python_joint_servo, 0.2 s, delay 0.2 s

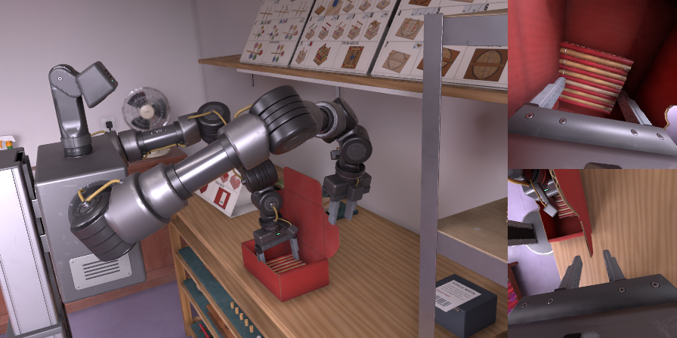R joints 119 18 -129 74 -53 45 -121, 626 -173 223, -5 28 -96, 100 8 -3, 40. L joints 101 -3 -124 89 -57 4 -84, 536 24 27, 13 1 -99, -99 -7 -13, 96. Torso joints 690. Base. Camera 38 -1128 720, 34 89 -30, 92 -38 -9
right.servo_j([2.079, 0.310, -2.256, 1.297, -0.926, 0.786, -2.105])
right.gripper.move(0.040)
left.servo_j([1.766, -0.054, -2.162, 1.551, -0.990, 0.073, -1.462])
left.gripper.move(0.096)
torso.move(0.690)
base.move(0.000, 0.000, 0.000)

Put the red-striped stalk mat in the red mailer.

right.servo_j([2.078, 0.308, -2.256, 1.295, -0.926, 0.787, -2.106])
left.servo_j([1.759, -0.054, -2.163, 1.520, -0.989, 0.111, -1.487])
